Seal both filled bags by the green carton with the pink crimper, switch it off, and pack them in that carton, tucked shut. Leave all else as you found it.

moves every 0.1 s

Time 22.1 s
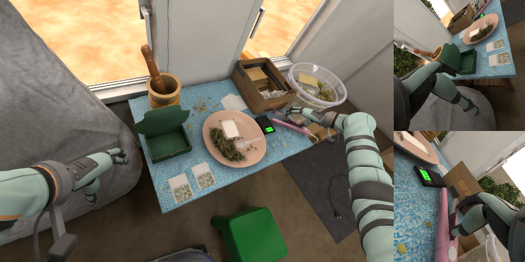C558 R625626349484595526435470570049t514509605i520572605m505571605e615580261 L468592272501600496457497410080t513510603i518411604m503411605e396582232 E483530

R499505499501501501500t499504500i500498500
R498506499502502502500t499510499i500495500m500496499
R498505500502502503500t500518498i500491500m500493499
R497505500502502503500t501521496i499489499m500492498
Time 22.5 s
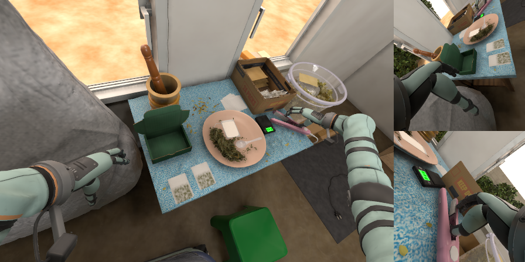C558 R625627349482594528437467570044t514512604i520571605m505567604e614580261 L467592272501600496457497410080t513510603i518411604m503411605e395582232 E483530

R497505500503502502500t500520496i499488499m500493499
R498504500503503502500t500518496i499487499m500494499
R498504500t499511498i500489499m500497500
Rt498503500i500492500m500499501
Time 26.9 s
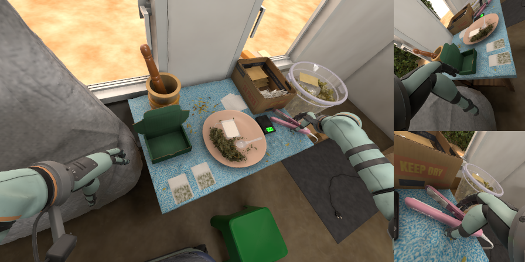C559 R627628344478597513552500585055t513505604i520573605m505573605e626575243 L467591272501600496457497410080t513510603i518411604m503411605e395582231 E483530

R499498499
Rt500504500i500498500m500497500
Rt500506500i500495500m500495500
Rt500506500
Rt500505500i500495500m500495500
Rt500504500i500495500m500496500
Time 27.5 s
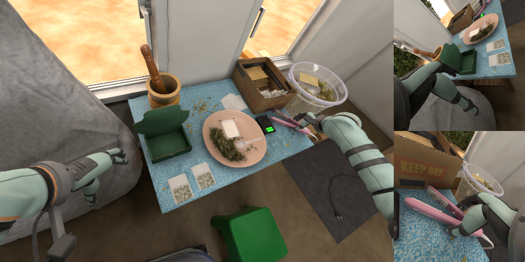C558 R627628344478597513552500586044t513511604i520569605m505568605e626575243 L467591272501600496457497410080t513510603i518411604m503411605e395582231 E483530

Rt500504500i500495500m500496500
Rt500499500i500500499m500496500
Rt500505500i500497500m500498500
Rt501518497i499491499m500493499
Rt502530492i499486497m500488496
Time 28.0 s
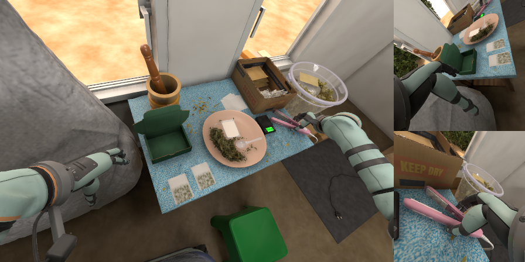C558 R627628344478597513552500586038t513514604i520565605m505564605e626575244 L467591272501600496457497410080t513510603i518411604m503411605e395582231 E483530

Rt503531491i498485497m500486496
Rt502526491i498483496m500483495
Rt502521493i499485497m500485496
Rt501516496i500489498m500488497
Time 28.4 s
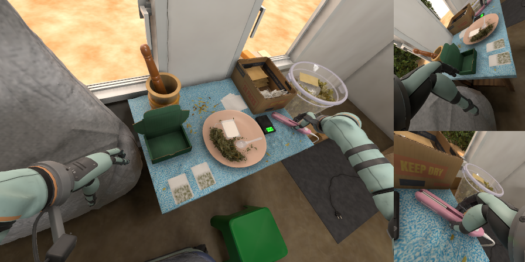C559 R627628344478597513552500586024t513522604i519559605m505559605e626575243 L467591272501600496457497410080t513510603i518411604m503411605e395582231 E483530

Rt501517495m499490497
Rt501518494i499491498
hold
hold
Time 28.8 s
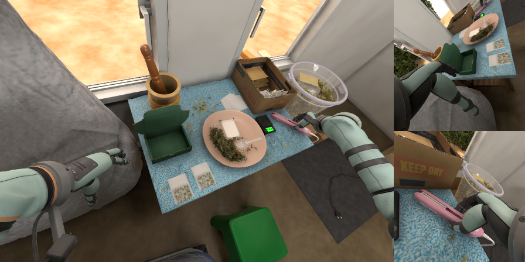C559 R627628344478597513552500586025t513521604i520558605m505559605e626575243 L467591272501600496457497410080t513510603i518411604m503411605e395582231 E483530

R500496499
R500490499
R500484499
R500481499
